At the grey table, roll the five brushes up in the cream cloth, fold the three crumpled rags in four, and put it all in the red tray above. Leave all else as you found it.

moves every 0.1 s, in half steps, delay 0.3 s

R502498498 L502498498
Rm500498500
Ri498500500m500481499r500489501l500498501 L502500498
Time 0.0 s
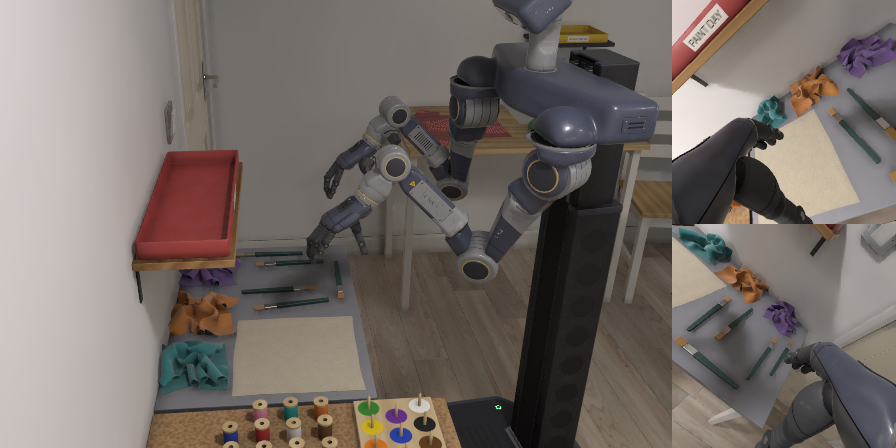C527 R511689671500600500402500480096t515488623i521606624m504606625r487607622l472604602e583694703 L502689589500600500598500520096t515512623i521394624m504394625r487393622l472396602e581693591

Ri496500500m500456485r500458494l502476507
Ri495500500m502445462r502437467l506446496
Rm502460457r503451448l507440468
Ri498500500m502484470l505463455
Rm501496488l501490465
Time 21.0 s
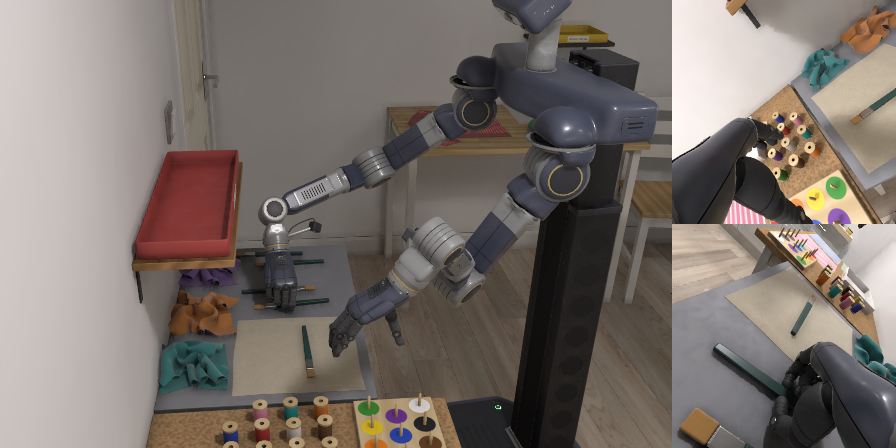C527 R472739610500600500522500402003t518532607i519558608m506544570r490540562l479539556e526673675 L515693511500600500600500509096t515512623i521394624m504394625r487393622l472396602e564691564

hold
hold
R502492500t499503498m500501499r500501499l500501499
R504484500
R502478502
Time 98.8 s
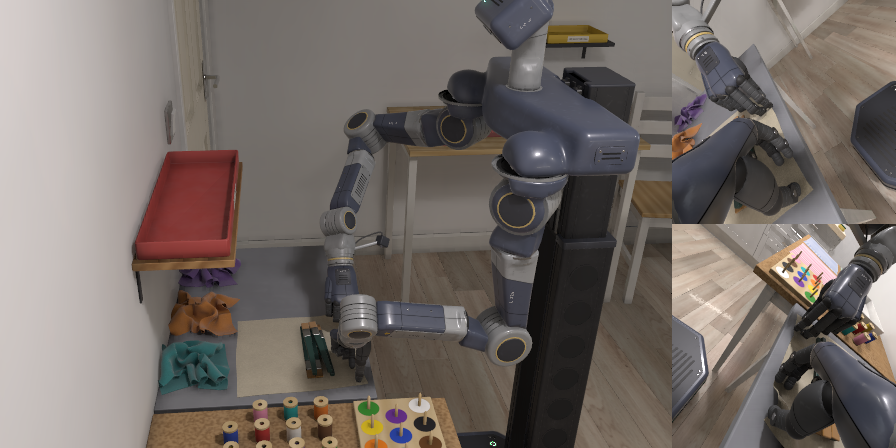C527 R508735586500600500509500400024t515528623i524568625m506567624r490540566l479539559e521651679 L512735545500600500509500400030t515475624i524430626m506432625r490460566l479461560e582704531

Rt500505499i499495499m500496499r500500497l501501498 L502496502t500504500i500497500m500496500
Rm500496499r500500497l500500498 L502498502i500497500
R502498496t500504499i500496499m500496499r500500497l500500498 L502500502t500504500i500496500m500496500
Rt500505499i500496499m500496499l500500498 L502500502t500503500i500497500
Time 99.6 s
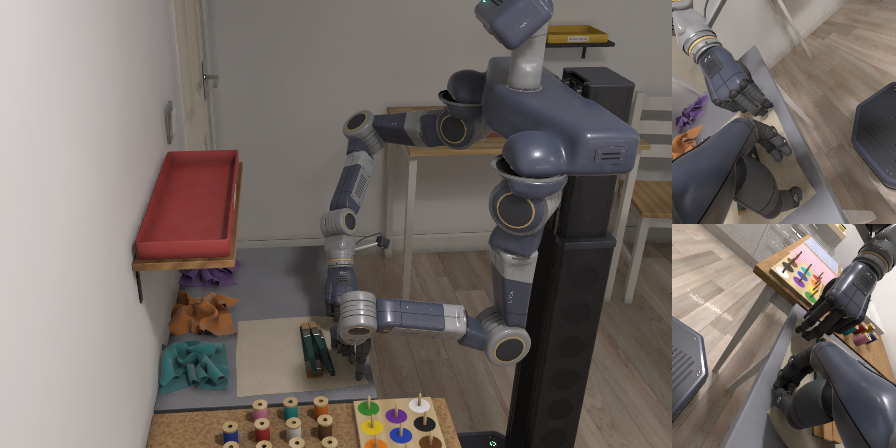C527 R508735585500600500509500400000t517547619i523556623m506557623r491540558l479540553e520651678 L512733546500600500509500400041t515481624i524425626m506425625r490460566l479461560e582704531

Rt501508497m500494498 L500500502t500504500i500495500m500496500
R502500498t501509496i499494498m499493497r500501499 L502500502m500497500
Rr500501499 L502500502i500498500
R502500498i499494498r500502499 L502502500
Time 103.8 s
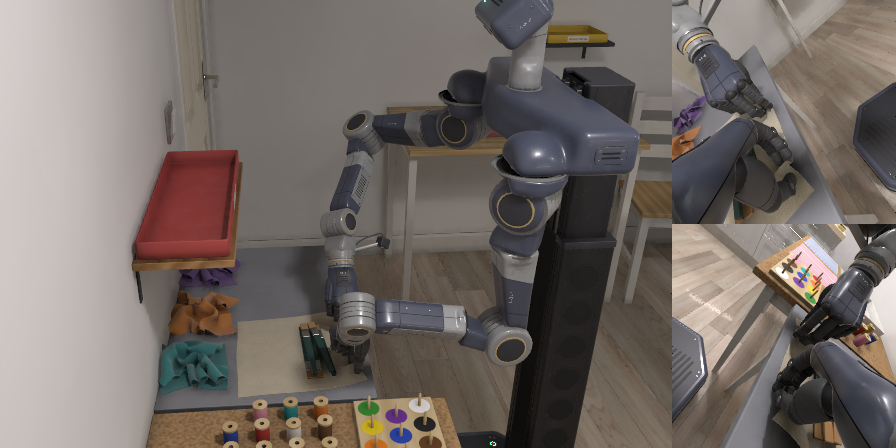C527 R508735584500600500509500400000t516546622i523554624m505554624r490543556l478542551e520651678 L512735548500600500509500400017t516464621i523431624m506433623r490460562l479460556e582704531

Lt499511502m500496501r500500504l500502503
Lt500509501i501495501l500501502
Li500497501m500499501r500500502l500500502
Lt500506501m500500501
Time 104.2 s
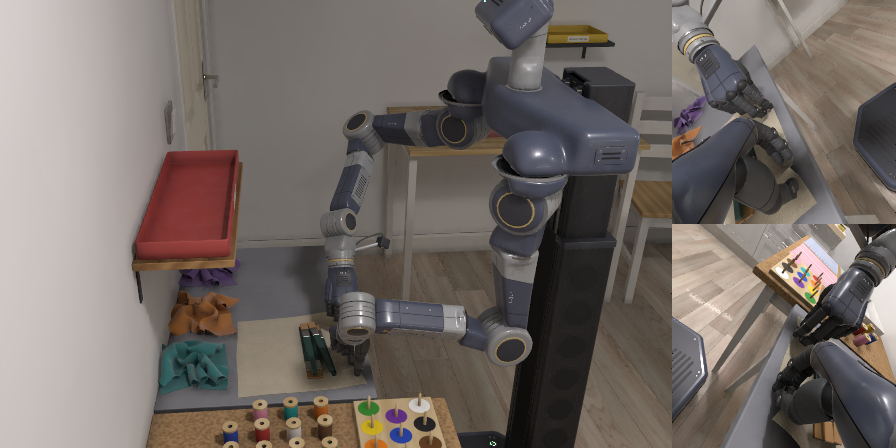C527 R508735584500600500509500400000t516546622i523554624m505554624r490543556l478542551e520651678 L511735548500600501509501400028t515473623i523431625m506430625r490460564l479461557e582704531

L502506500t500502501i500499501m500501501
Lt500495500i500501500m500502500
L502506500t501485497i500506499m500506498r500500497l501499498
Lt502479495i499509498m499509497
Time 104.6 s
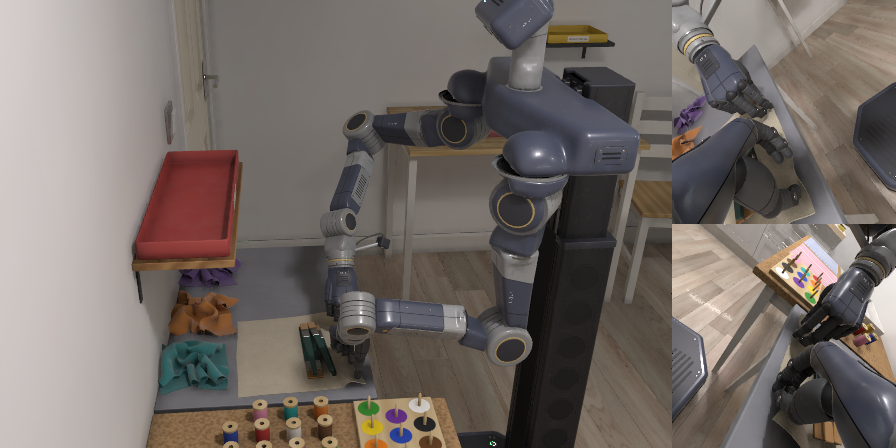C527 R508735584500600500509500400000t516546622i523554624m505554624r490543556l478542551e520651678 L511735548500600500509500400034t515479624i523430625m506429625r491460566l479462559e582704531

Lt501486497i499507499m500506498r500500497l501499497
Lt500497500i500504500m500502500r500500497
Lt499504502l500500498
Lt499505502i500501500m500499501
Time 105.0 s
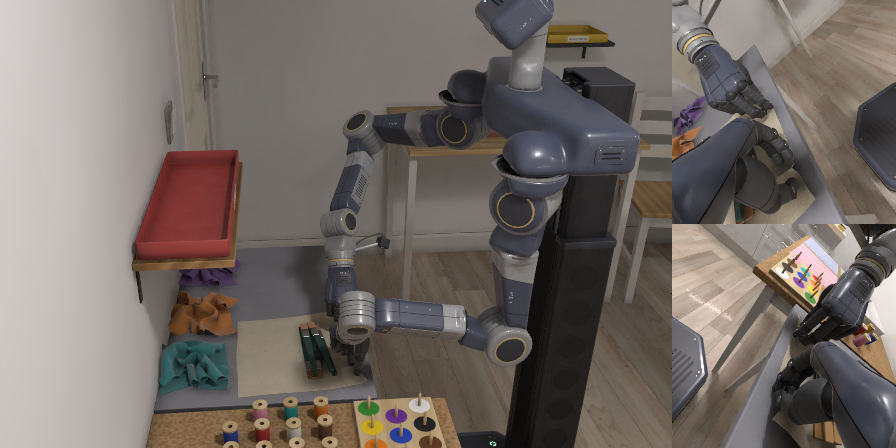C527 R508735584500600500509500400000t516546622i523554624m505554624r490543556l478542551e520651678 L511735549500600500509500400012t516463621i523435624m506436623r491460564l479461557e582704531

Lt499508502i500499500m500497501r499500502l500500502
Lt500509502i500497501m500495502r499499504l500500502
Lt500508501
Lt500507501i501497501r500500502l500500502
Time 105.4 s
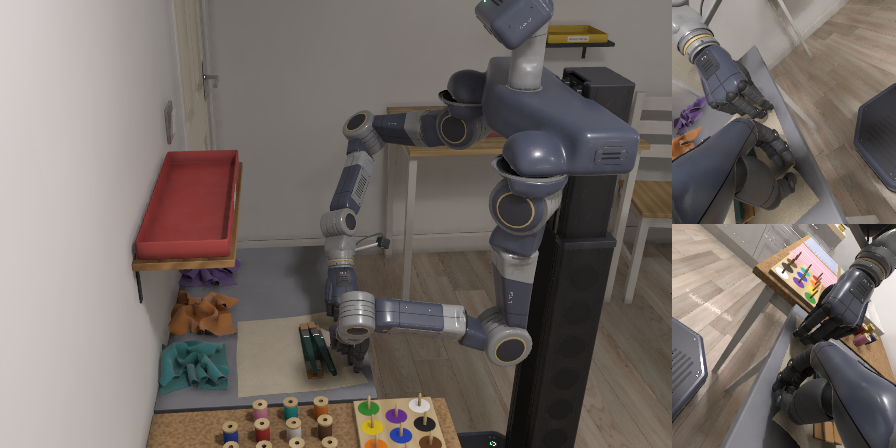C527 R508735584500600500509500400000t516546622i523554624m505554624r490543556l478542551e520651678 L511735549500600501509501400013t515464622i523435625m506437624r491460561l479460555e582704531

Li501496500r500500502
Lt500504500m500498500
Ll500501501
Lt500504501i500497501
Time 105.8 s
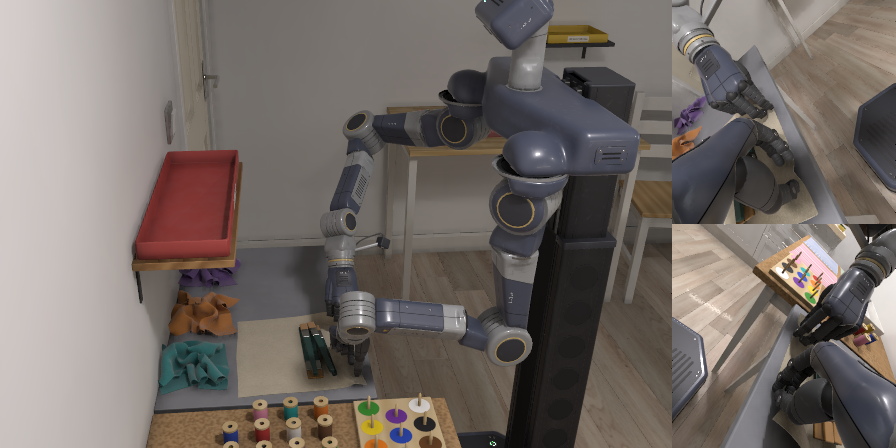C527 R508735584500600500509500400000t516546622i523554624m505554624r490543556l478542551e520651678 L511735548500600500509501400025t515474624i523434625m506433625r490460565l479460558e582704531

hold
Lt500498500i500499500m500501500r500500499
Lt501492498i500503499m500504499r500500497l501499498
Lt501491498m500505499
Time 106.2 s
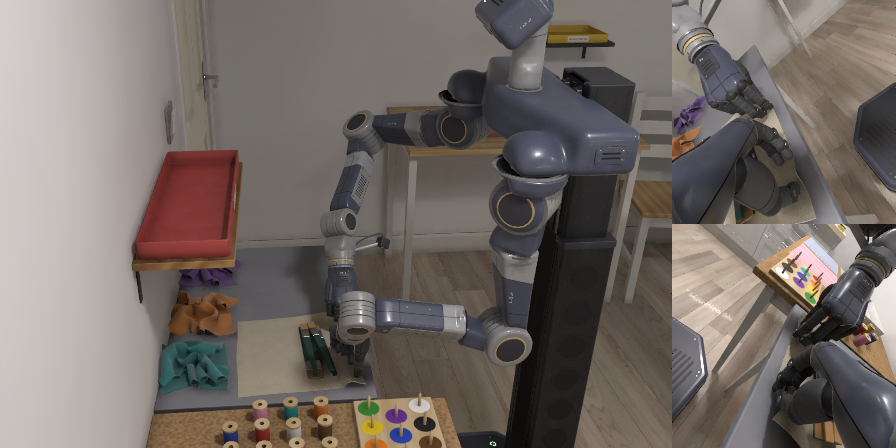C527 R508735584500600500509500400000t516546622i523554624m505554624r490543556l478542551e520651678 L511735548500600500509500400028t515475624i523432625m506432625r490459566l478461560e582704531

Lt501494499m500503499r500500497l501499497
Lt500499500m500501500r500500497
Lt500502501i500501501r500500497l500500498
L502504498m500499501
L502504498502500500500t500503501i500500501m500498501r500500501l500500501
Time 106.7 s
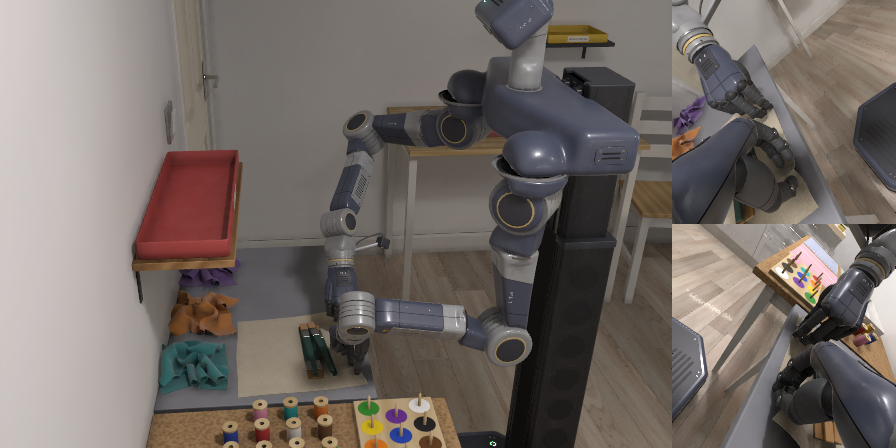C527 R508735584500600500509500400000t516546622i523554624m505554624r490543556l478542551e520651678 L511735549500600500509500400017t516467623i524433624m506436624r490459563l479460557e582704531

L502504498504500500500t499504501r500500503
Lt499505501r500500502
L502504498504500500500t499503501i500500501r500500502l500500502
Lt499504501i500501500r500500502
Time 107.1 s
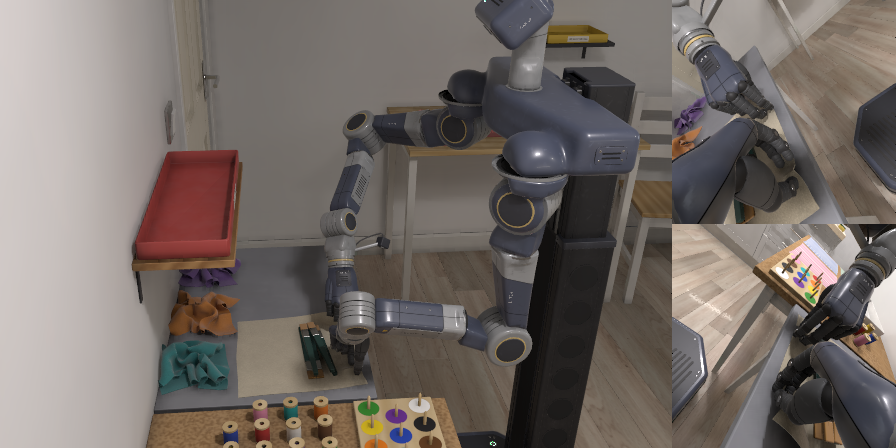C527 R508735584500600500509500400000t516546622i523554624m505554624r490543556l478542551e520651678 L511735549500600501509501400019t516469623i523434625m506435625r490460561l479460556e582704531

L502504498504500500500r500500502l500500502
Lt499502501i500502500m500502500l501501502
L502504498t500497499i500503499l501501501
L502504500t501490497i499506498m500505498r500500498l500500498
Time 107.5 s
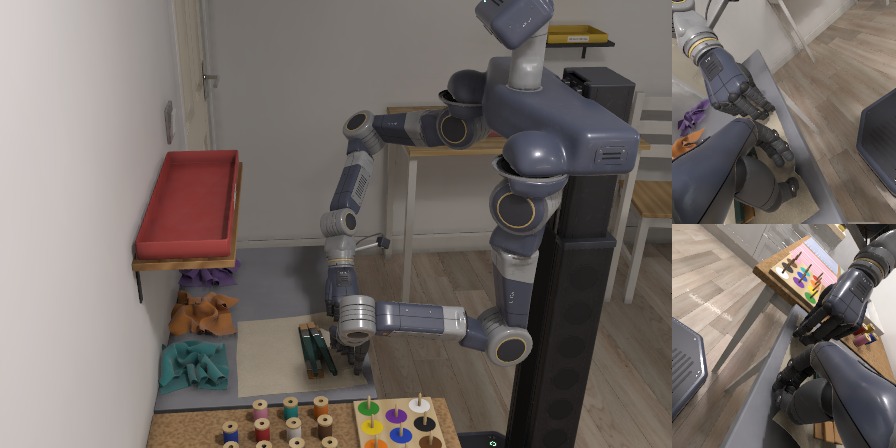C527 R508735584500600500509500400000t516546622i523554624m505554624r490543556l478542551e520651678 L511735549500600504509504400020t515470624i523435626m506434625r490460565l478460558e582704531

Lt501486496i499508498m500506498r500500497l501500497
Lt501490497i499505499r500500497
Lt500496500i500502500r500500497l501499497
Lt500501501r500500497l501500498
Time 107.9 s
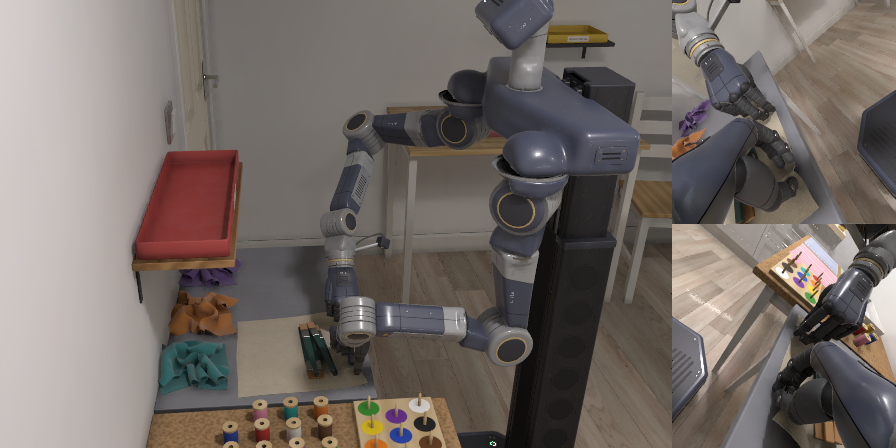C527 R508735584500600500509500400000t516546622i523554624m505554624r490543556l478542551e520651678 L511735549500600505509505401010t516464622i523440624m506438624r490460564l479461558e582704531

Lt500502501r500500497l500500498
Lm500500501r500500497l500500498
L502500500l500500498
Lt500499500i500502500m500501500r500499498l500499498
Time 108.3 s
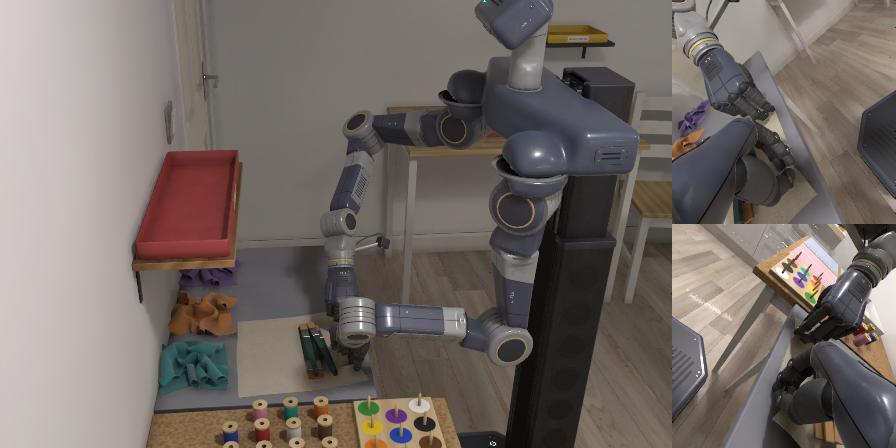C527 R508735584500600500509500400000t516546622i523554624m505554624r490543556l478542551e520651678 L511735549500600505509505401001t516458621i523443624m506441623r490460561l479460555e582704531

L502500502t500493498i500505499m500504498
Lt501489496i499507498m499506497l500499499
Lt501488496i499507498m499506498r499499499l500499499
L502500500
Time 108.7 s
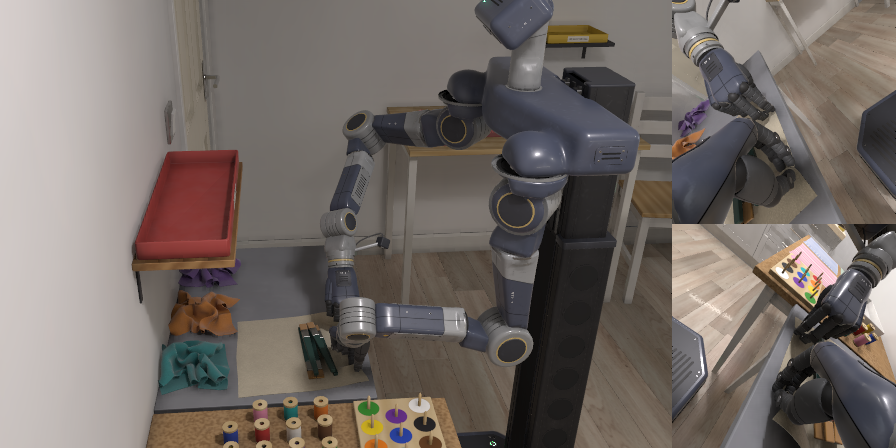C527 R508735584500600500509500400000t516546622i523554624m505554624r490543556l478542551e520651678 L511735549500600505509505401001t516459622i523443624m506442624r490459558l479460552e582704531

Lt501488495m500506498r500499499l500499499
L500500502t501487495i499508498r500499499
Li499508497m500506497
Lr500499499
Lt501486494i498509497m500507497
L502500500
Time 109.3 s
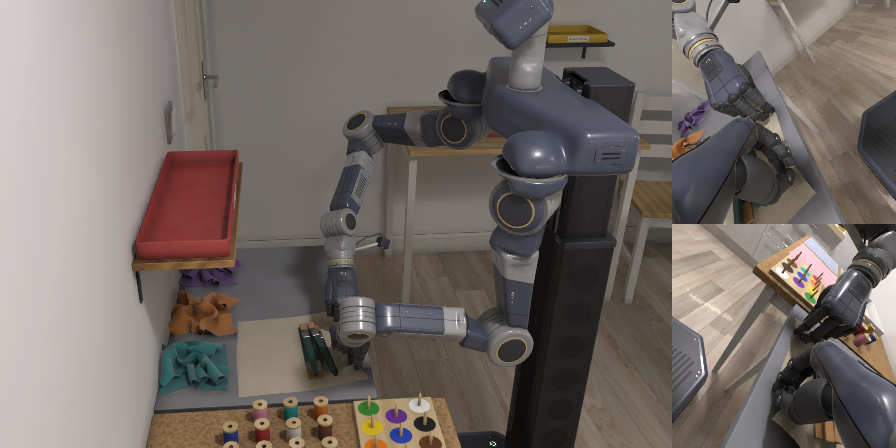C527 R508735584500600500509500400000t516546622i523554624m505554624r490543556l478542551e520651678 L511735550500600505509505401000t516457622i523445624m506444623r490458556l478458551e582704531

hold
hold
Lt501485494m499507497
hold
hold
Lm500507497
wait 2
R500492498 L500492500i499510497
R498482496e492484498 L500482498
R498476496500500498500 L498476498t501484494i498510496m500507497
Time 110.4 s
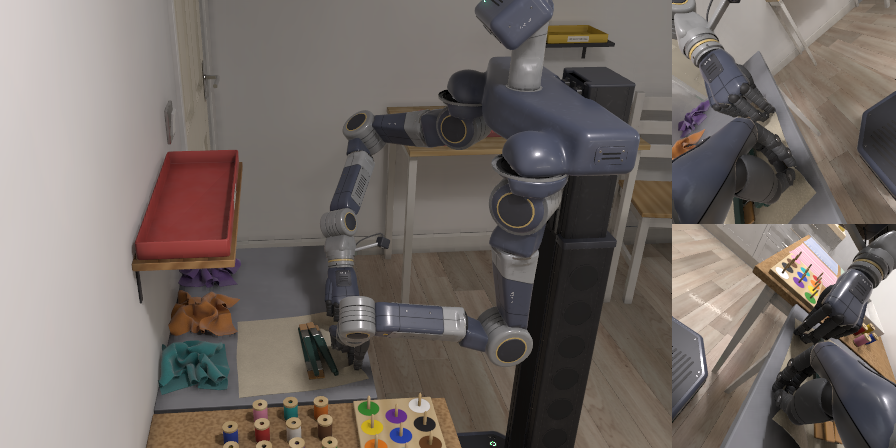C527 R508735584500600500509500400000t516546622i523554624m505554624r490543556l478542551e520651678 L511735550500600505509505401000t516458622i523445625m506445624r490457556l478458551e582704531

R496476496 L498476498500500498500m500507497
R494478498500500496500 L494478498500500496500
R490480498500500494500i499492497 L490478500500500494500t501484493m499508496
R486482498502500492500 L488480500500500492500i498511496e460494526
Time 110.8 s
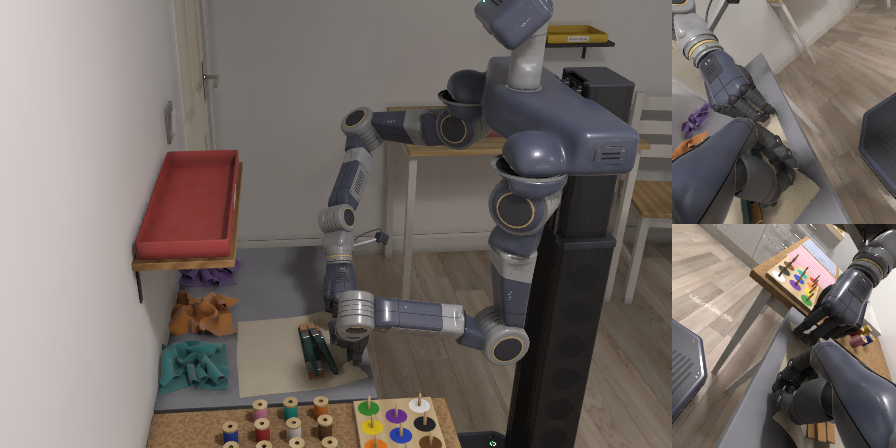C527 R507731584501600500509500400000t516547621i523554624m505553624r490543556l478542551e519648678 L511731549500600505509505401000t516457623i523445625m506445624r490457556l478458551e580704532

R486482498502500492500 L486482498500500490500e458492528
R486484498500500492500 L484484498500500490500
R484486498500500490500 L484486498500500492500t501484493
R482488498502500490500 L482486500502500492500e464492498
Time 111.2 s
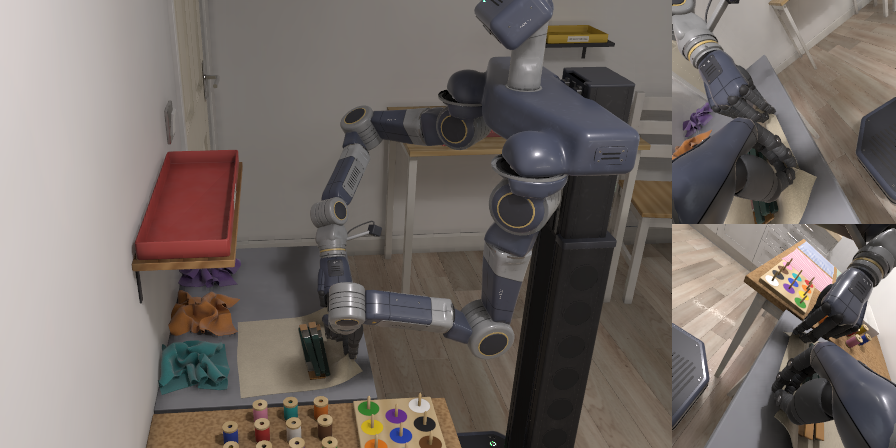C527 R505727584506600501509500400000t516547621i523554624m505553624r490543556l478542551e518648677 L508727549506600506509505401000t516457623i524446625m506446624r490457556l478458551e572702537

R482490496502500492500 L482488498502500492500e468496478
R482492496500500492500 L482492496500500492500e470496470
R482494498500500492500 L480494496500500492500e470494472
R480494498500500492500 L480496498502500492500e468492478
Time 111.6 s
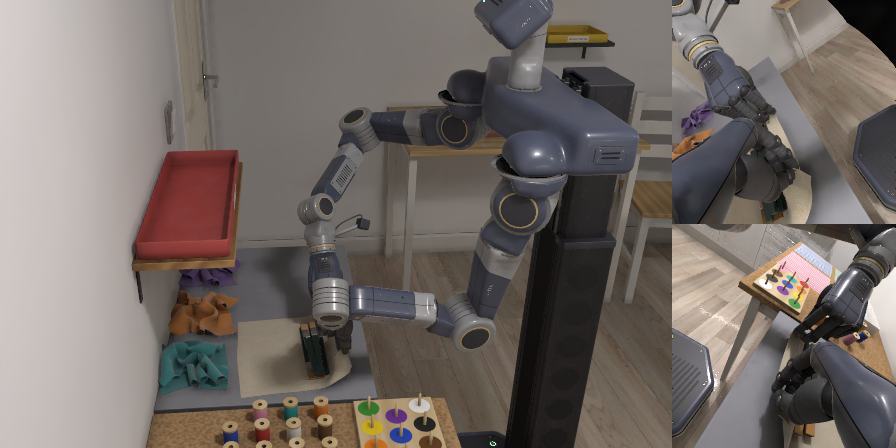C527 R501724583512599501509500400000t516547621i523554624m505553624r490543556l478542551e517648676 L504724549512599506509505401000t516457623i524446625m506446624r490457556l478458551e566701538

R478498498502500490500 L480498498502500492500e468492482
R478500498502500490500 L480500498502500492500e468490486
R478500496500500492500 L478500496500500492500e466488490
R478500496500500492500 L478502496500500492500
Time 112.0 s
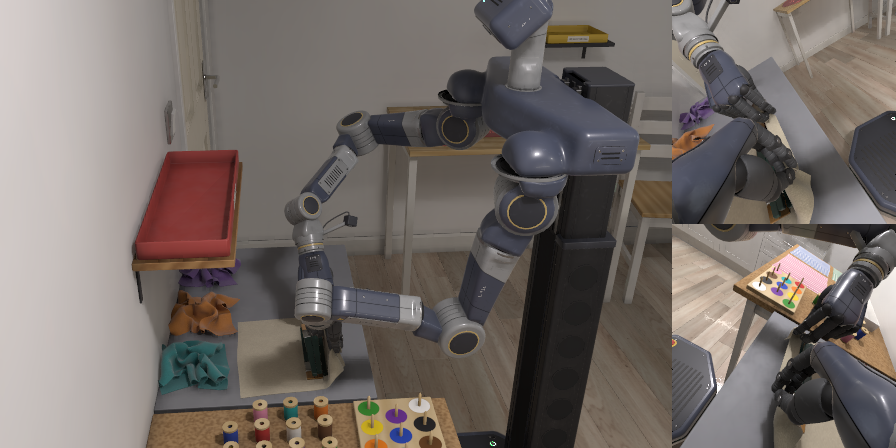C527 R496723583520598502509500400000t516547621i523554624m505553624r490543556l478542551e515650672 L500723549520598507509505401000t516457623i524446625m506446624r490457556l478458551e558700531

R480502498502500492500 L480502498502502492500
R480504498502500492500 L480504498502500492500
R482506498500500492500 L480506498500500492500
R480508498500500492500 L480508498500500492500
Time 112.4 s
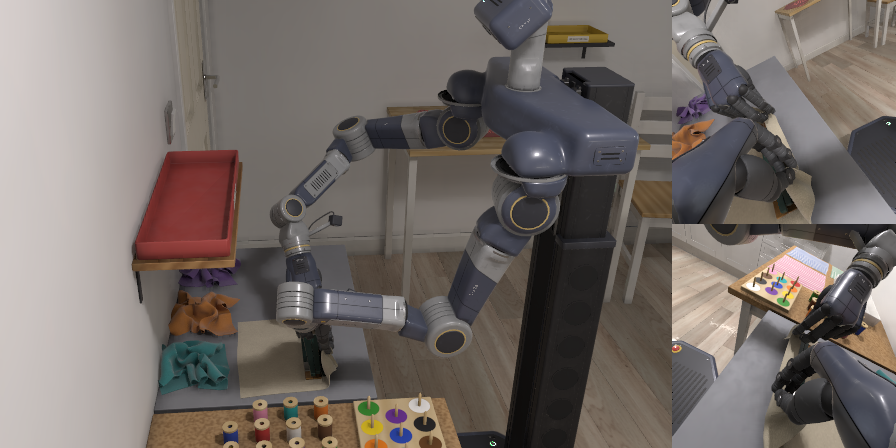C527 R492724582526597502509500400000t516547621i523554624m505553624r490543556l478542551e513651669 L495724548526596507509505401000t516457623i524446625m506446624r490457556l478458551e553698530

R480508498502500490500e488506470 L482508498500500492500
R484510498502500490500e486502468 L482508498500500492500
R484508498500500492500 L484506498502500492500
R484508498500500494500 L486508498502502492500
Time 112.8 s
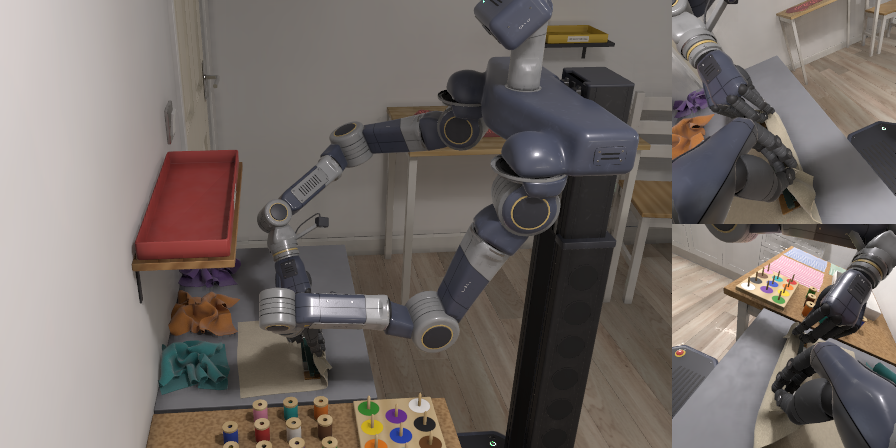C527 R487725582533595503509500400000t516547621i523554624m505553624r490543556l478542551e511653664 L491725548532594508509505401000t516457623i524446625m506446624r490457556l478458551e547695530

R484508498502500494500 L486508498500502494500
R486506498502500494500 L484506498500500494500
R488506498500500494500 L486506498500500494500
R494504500
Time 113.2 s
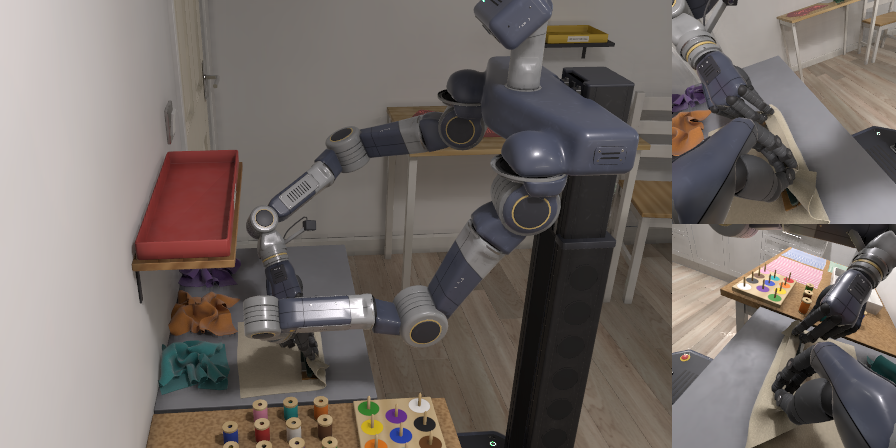C527 R483727582538592503509500400000t516547621i523554624m505553624r490543556l478542551e509655658 L487727547538592508509505401000t516457623i524446625m506446624r490457556l478458551e541691529

L500500500
hold
hold
hold
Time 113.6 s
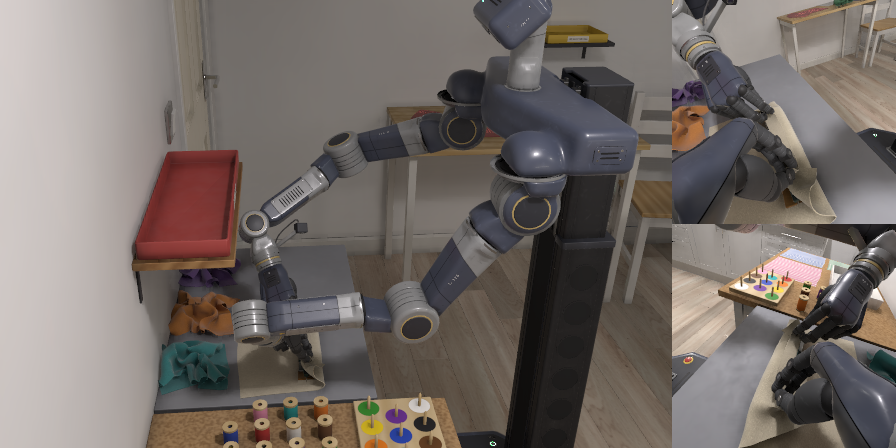C527 R481729581542591504509500400000t516547621i523553624m505553624r490543556l478542551e508656653 L484728547542591508509505401000t516457623i524446625m506446624r490457556l478458551e537688528

hold
R500498500t501509496i498493498m501494498r499500501 L502498500t501486494i498509496m500507497r500500501l500500501
Rt500500499i499498499m501499500r500498503l500499501 L502496500t500495498i499503498m500502499r500501504
R502496500t499490502i500504500m501505501r500499505l500499504 Lt499505501i500497500m500496501r500502508l501502504
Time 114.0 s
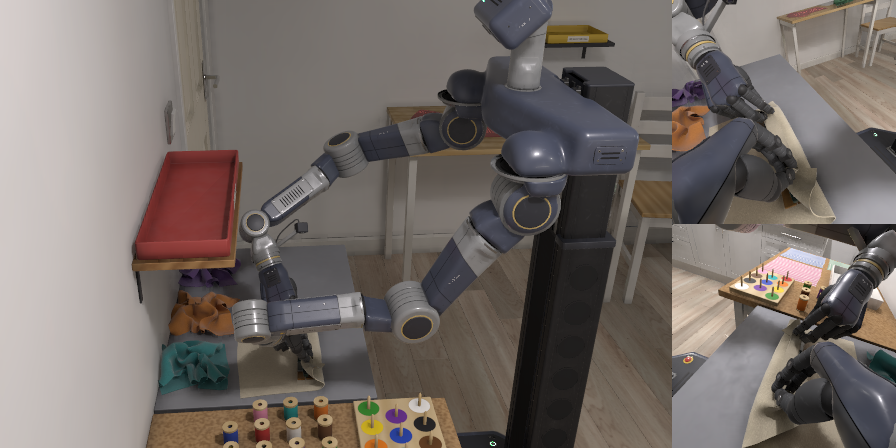C527 R481728581542591504509500400000t516548621i524554624m505552623r490543556l478542551e508656654 L484728547541591508509505401000t516457623i524446625m506446624r490457556l478458551e537688528

R502496500t498487503i500505500m500507501r500498505l501498505 L500496498t499509501i500495500m500494501r500501506l501503507
R502496502t498484504i500507501m500511502r500499504l500499504 L500496498t499513501i500492500m501491501r500501503
R502496502t499490502m500507501r500500502 L502496498t500508501i500495500m500495501r500500502
Rt500494500i500505500m500506500r500500502l500500502 L502496500t500506500i500494500m500495500r500500502l500500502
